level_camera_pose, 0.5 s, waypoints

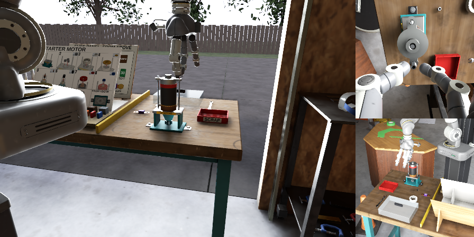R 9 118 816, 0 100 0, 30 0 95, 16, tips 0 -21 176, 30 117 163, 0 18 178, -30 122 159. Base. Camera 329, 0 34 94, 100 -1 0
R502530454500600500530500595016t500500500i500500500m500500500r500500500 B500500500

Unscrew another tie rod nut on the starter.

R502530454500600500596500527016i500507494r500501499
